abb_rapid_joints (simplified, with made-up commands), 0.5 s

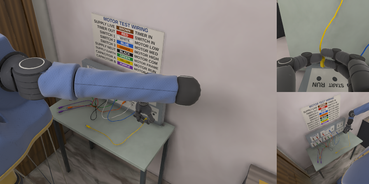R joints 87 70 -118 114 -57 -18 48, 599 -490 108, 13 -1 -99, 16 99 1, 0, tips 0 -14 159, 15 4 160, -15 14 161. Torso joints 911. Camera -417 -862 1178, 73 30 -61, 41 -91 3
MoveAbsJ [87.3,70.4,-118.0,114.0,-56.7,-18.3,48.2], v10, fine, tool0;
g_MoveTo 0.0;
Set_thumb [0.0,-13.5,159.1];
Set_index [15.2,4.1,160.1];
Set_middle [-15.2,13.9,161.3];
Set_torso [910.8];

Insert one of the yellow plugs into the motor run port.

MoveAbsJ [86.1,65.9,-117.6,105.6,-55.0,-15.6,50.5], v150, fine, tool0;
Set_thumb [0.0,6.0,145.6];
Set_index [15.2,-11.7,150.2];
Set_middle [-15.2,-5.0,150.4];
